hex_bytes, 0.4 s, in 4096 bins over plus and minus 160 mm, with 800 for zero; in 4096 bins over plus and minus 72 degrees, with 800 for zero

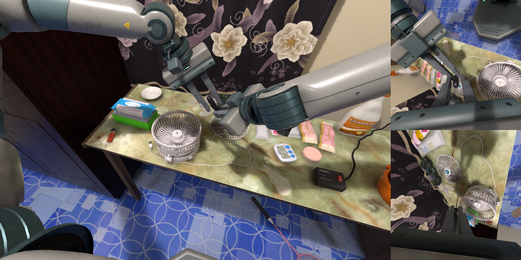R 77 390 423, -30 67 68, -64 38 -66, 11. L 53 361 429, 51 86 0, -84 50 -20, 28. Base. Head 17 48. Camera 615, 0 75 66, 100 0 0

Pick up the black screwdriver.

800800800800800800F247FE7FA806800800800FF7800800800800800
